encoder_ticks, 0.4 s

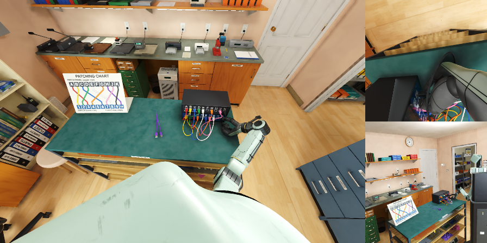R joints -17 29 76 47 -99 113, 597 380 914, -15 98 -13, -10 -14 -98, 12, tips 20 34 148, 20 78 150, 8 52 90, -14 48 80. Torso joints 633. Base. Head 59 52. Camera 69 64 1606, 32 53 -79, 86 -51 0
1851,2381,2918,2580,925,3336,12,20,34,148,20,78,150,8,52,90,-14,48,80,633,0,0,2048,2719,2639

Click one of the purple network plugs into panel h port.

1850,2383,2914,2580,926,3336,7,20,39,148,21,74,149,8,53,90,-14,48,79,633,0,0,2048,2719,2639
